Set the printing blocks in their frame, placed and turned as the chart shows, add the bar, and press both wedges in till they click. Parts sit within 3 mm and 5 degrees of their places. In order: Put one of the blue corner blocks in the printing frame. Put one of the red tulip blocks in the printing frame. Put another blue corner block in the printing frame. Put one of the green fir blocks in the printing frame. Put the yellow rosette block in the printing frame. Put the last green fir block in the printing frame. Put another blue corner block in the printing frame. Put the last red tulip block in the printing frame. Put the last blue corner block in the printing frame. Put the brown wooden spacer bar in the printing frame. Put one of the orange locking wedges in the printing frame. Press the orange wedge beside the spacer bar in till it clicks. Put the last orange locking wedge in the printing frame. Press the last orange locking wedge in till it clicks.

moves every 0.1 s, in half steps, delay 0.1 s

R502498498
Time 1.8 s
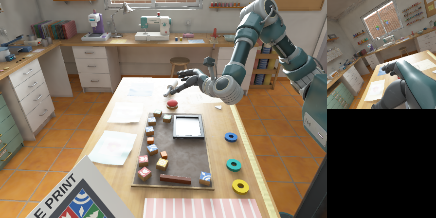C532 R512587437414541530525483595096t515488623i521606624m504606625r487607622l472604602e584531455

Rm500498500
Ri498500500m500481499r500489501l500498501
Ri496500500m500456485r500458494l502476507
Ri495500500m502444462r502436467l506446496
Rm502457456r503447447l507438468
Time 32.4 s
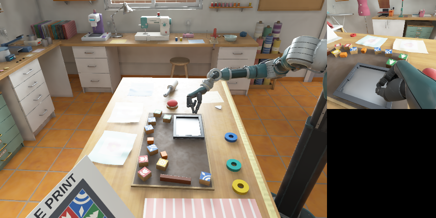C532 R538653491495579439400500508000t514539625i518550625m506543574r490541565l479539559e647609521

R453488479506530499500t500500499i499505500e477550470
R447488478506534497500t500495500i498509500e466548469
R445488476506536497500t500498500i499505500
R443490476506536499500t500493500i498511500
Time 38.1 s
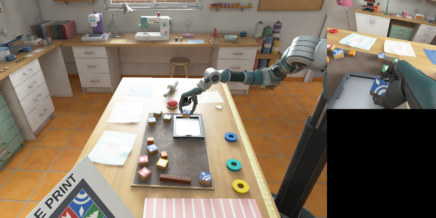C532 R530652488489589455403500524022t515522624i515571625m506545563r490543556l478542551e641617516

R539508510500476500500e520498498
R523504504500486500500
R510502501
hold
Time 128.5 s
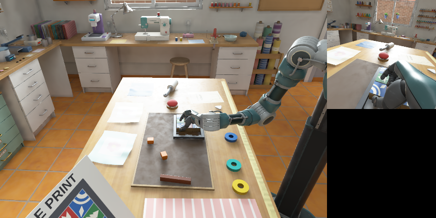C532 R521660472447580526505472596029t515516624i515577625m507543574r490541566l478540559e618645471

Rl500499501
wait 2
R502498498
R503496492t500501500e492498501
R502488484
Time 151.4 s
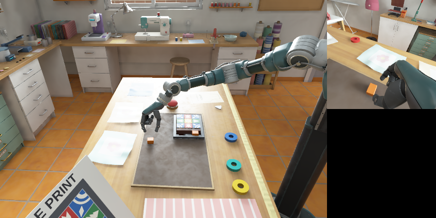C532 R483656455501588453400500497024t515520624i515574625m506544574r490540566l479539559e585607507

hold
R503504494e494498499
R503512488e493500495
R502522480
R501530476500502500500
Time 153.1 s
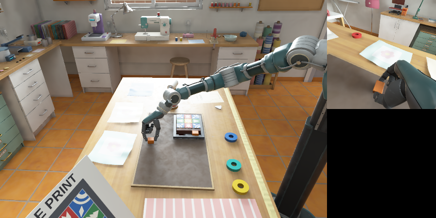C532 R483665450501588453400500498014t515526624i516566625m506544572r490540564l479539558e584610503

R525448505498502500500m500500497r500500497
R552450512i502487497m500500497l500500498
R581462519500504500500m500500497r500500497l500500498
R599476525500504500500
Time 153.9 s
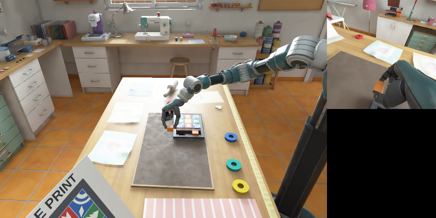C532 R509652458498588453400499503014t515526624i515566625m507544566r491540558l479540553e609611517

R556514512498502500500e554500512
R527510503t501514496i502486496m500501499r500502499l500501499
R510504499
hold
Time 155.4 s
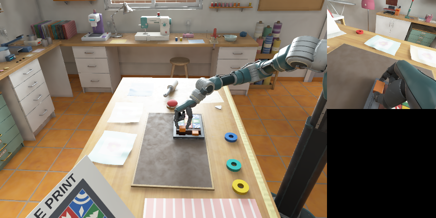C532 R521656461497588453400500505014t515526624i515566625m507545563r490542556l478542551e621613520

R502524498
R502522500t501510498i502489497
R502516500t500504499i500496499
R500512500t500499500i500501500
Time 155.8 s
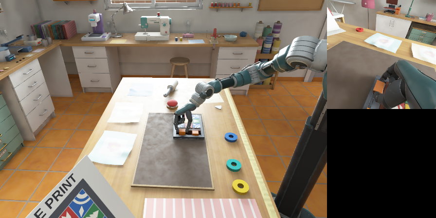C532 R521661460497588453400500505014t515526624i515566625m507545563r490542556l478542551e621614518

Rt500499500i500501500
R502502498t500498500i500502500
Rt500498500i500502500
R502498498t500495500i500506500m500500502r500499501l500499501
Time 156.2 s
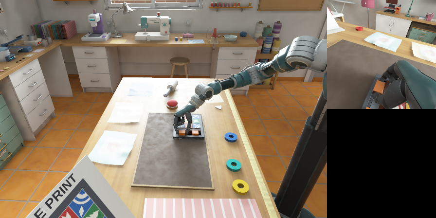C532 R521663461497588453400500505017t515524624i515568626m507545563r490542556l478542551e621615518

R502492498t500496500i500505500m500499505r500497503
R502484498m500500506r500498506l501498505
R498478498m500500506l500499504
R492474499m500500506l501498504
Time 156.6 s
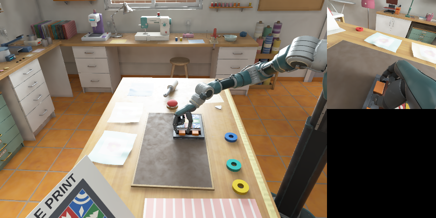C532 R521661461497588453400500505024t515520624i515573626m507544567r490540559l478541552e622615518

R482480498r500500502l500499505
R474488499m500499503r500500502
R474496499r500500502
R480498498r500500502
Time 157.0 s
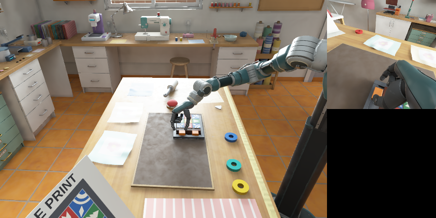C532 R518657461497588453400500505024t515520624i515574626m507544573r490540563l479539558e618613519

R492500499r500500502
hold
R502498498
hold
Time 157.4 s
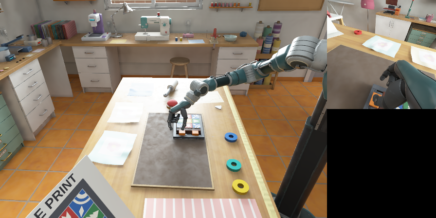C532 R515657461497588453400500505024t515520624i515574626m507543574r490540566l478539560e615613518

hold
R502504498
R502510500
R502514500
R502516500
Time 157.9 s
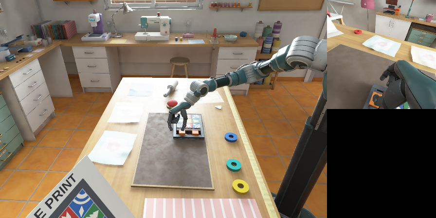C532 R515659461497588453400500505024t515520624i515574626m507543574r490540566l478539560e615613518

R500516500
R502522500
R502526500t498501501
R502532498
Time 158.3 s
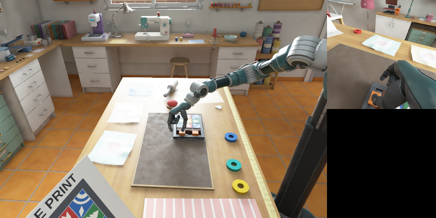C532 R515660461497588452400499505024t518519624i515574626m507543574r490540566l478539560e615614518

R502532496t495501501
R502536496t493501501
R501536494504502500500
Rt490502500
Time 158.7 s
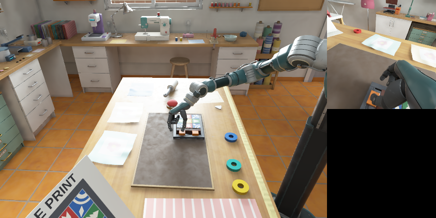C532 R514660462498587451400500504025t521519624i515574626m507543574r490540566l478539560e614613518

Rt489503500
Rt488504500
R506534495
R506528495t488504500
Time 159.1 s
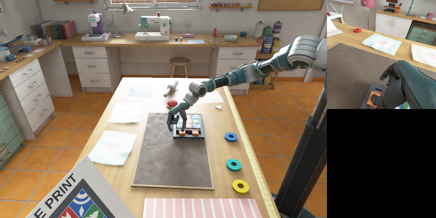C532 R514660462499588452400502505026t519518625i515574626m507543574r490540566l478539560e613613518

R506522495t487505499
R506506495
R506492499t488503499i500501500
R511478513501504506500
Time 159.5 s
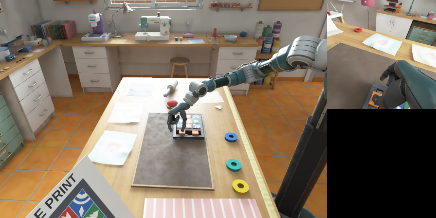C532 R514659461500588452400502504024t515520625i515574626m507543574r490540566l478539560e614613518

R519468530500506504500
R531464547500510504500t505495500i500503500
R539468560500512502500t509498500i501500500e558494512
R542472568500514500500t509492500i500505500e566514497
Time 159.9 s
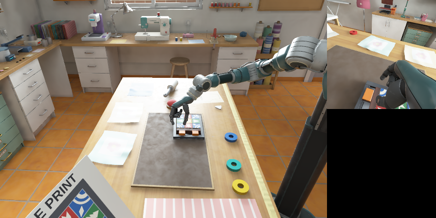C532 R518653469495588453401500510025t508520624i515576626m507543574r490540566l478539560e620612520

R540474570500514500500t505498500i500501500e563518489
R540474568500514500500t502493500i500506500e561522483
R540474570500514500500t501498500i500501500e555512488
R540474570500512500500t500493500i500507500e549508491
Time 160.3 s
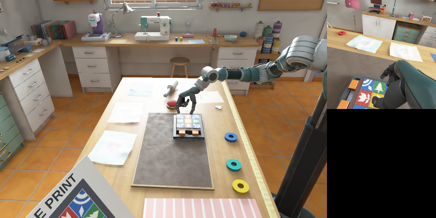C532 R527647484490588454402500521032t515514624i515580626m507543574r490540566l478539560e635615519

R540474570500512500500t500498500i500501500e545512485
R542476570500514498500t500493500i500507500e543506487
R542476568500514498500t500498500i500502500e537504488
R540474568500514500500t500493500i500507500e531506487
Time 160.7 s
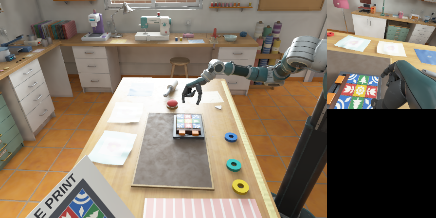C532 R535642500486588455405500530040t515509624i515585626m507543574r490540566l478539560e646617516

R535476565500514500500t500498500i500502500e522516479
R527482547502510500500t500493500i500507500e513512487
R517488530502506500500t500493500i500506500
R509494513
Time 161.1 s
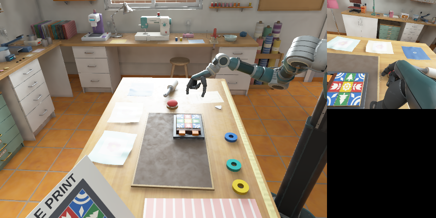C532 R542638512482588456408500538049t515504624i515591626m507543574r490540566l478539560e652619512

R504498504
hold
hold
hold
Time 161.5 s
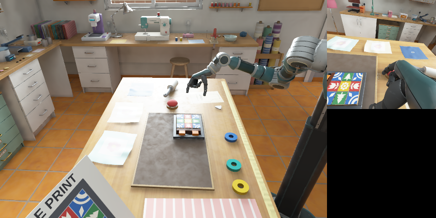C532 R543637513482588457408500539055t515499624i515594626m507543574r490540566l478539560e653618513

hold
R500500496
hold
hold
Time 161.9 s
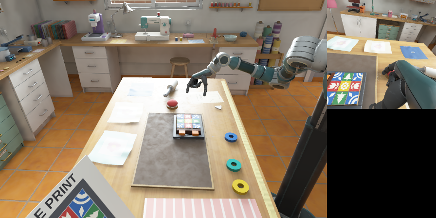C532 R543637513482588457408500539055t515499624i515594626m507543574r490540566l478539560e653618513

R500498496
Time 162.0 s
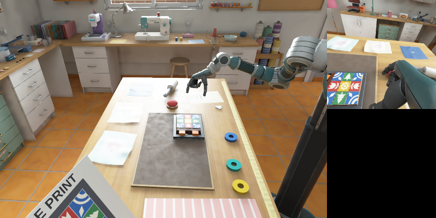C532 R543637513482588457408500539055t515499624i515594626m507543574r490540566l478539560e653618513

hold
hold
hold
hold
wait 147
done
